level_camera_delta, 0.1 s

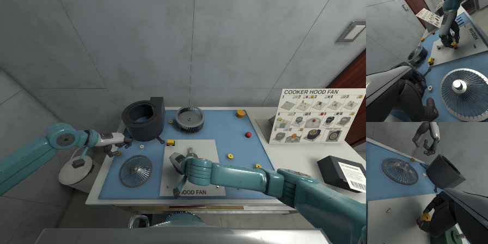R -24 559 206, -1 100 0, -57 0 82, 7, tips 12 31 123, 16 62 124, 7 44 63. L -273 501 267, 0 100 0, -78 0 -63, 16, tips 17 -25 107, 17 -69 108, 6 -44 74. Base. Head 0 49. Camera 1404, 0 75 66, 100 0 0

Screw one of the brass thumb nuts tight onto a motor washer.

R504499503500511500493t508526490i505473487m500500500 L501500500t499499500i500500500m500500499 B500500500 E499501
